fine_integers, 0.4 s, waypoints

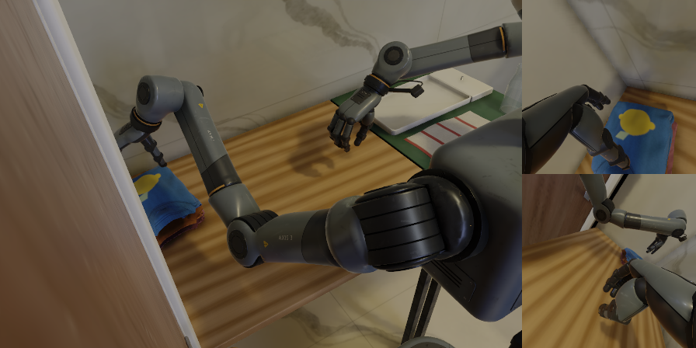R 481 -27 115, 0 15 -99, -3 99 15, 23, tips 17 27 124, 25 66 125, 6 66 125, -14 67 121. L 657 464 164, 2 -1 -100, -50 -87 0, 96, tips 17 10 123, 29 -104 124, 6 -104 124, -18 -104 121. Base. Camera -166 512 766, 69 -30 -66, -47 -88 -10
48137,-2713,11519,-510,31292,2379,2276,1692,2715,12366,2528,6645,12462,560,6635,12463,-1437,6696,12078,65700,46363,16361,30346,-8100,283,9600,1727,1005,12273,2883,-10381,12426,560,-10401,12437,-1776,-10437,12090,0,0,0

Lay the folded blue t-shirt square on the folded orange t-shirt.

48104,-2702,11588,-597,31345,2423,2276,1664,2667,12386,2510,6686,12472,560,6599,12465,-1481,6698,12076,64731,45221,15691,30616,-7352,277,8165,1727,-195,12373,2783,-9581,12426,560,-9501,12437,-1676,-9537,12090,47,0,-1
